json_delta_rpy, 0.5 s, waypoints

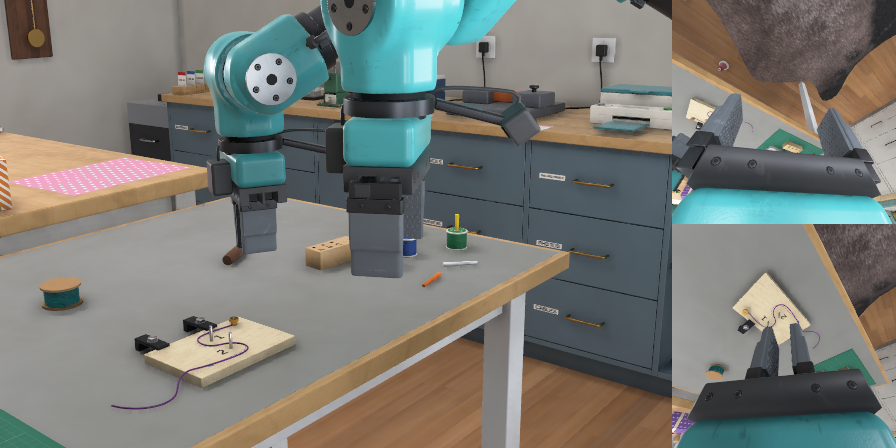R 739 -39 148, -1 0 -100, -54 84 1, 18. L 543 186 222, 0 0 -100, 0 100 0, 94. Camera 426 820 416, 24 -93 -27, -97 -24 -2

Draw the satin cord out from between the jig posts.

{"right": {"position": {"x": 40.1, "y": 46.0, "z": -75.0}, "rotation": {"roll": -0.1, "pitch": -0.5, "yaw": 14.9}}, "left": {"position": {"x": 0.0, "y": 0.1, "z": 0.0}}}
